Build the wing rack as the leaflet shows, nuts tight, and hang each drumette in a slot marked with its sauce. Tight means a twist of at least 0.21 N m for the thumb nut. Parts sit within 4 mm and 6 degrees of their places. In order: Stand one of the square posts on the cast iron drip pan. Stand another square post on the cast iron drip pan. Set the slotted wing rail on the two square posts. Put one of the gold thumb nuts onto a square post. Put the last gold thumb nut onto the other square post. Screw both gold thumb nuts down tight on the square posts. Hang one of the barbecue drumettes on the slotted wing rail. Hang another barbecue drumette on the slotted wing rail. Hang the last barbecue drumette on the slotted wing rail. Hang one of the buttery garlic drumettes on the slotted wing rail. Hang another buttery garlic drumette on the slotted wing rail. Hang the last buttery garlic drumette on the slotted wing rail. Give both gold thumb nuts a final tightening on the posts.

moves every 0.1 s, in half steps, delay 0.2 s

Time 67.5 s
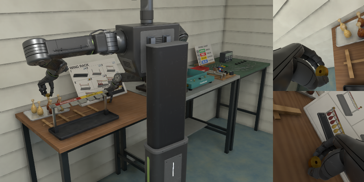C519 R446665689500600500405500530022t513519605i520554606m505554606r492534555l483533550e530602646 L378614583500600500595500468020t513479604i520447605m505446605r491464547l482465543e403543505

R502496500t502521494i499492497m499491496l500500498
R502478500t501516495i499493498m499493497r500500497
R502458498t501515496l501500498
R504446498m500492497r500500498l501500498
R502448498t501515496r500500498
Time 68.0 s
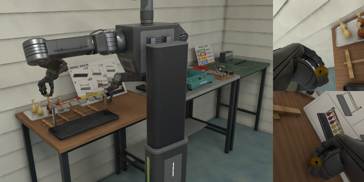C519 R446663689500600500405500530020t513522604i520554605m505554605r492534553l482533548e532602646 L378614584500600500595500468020t513479604i520447605m505446605r491464547l482465543e403543505

R502464500t501517495i499491497m500491496r500500498l500500498
R502482500t501518495r500500498l500500498
Rr500500498
Rt501519494r500501498l500501498
hold
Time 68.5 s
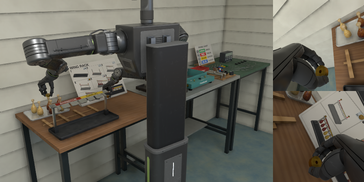C519 R446655689500600500405500530019t513521604i520553605m505554605r492533550l482533545e534602647 L378614583500600500595500468020t513479604i520447605m505446605r491464547l482465543e403543505

R502494496t502520494i498491497m500490496 L506496496500502500500
R503476484500490500500r500501499l500501499 L513492487500510500500
R504452468500478500500 L524488476500518500500
R507424452500464500500t502521493 L535484462500528500500
R508404440500456500500r499501499e530480536 L541484457500536500500
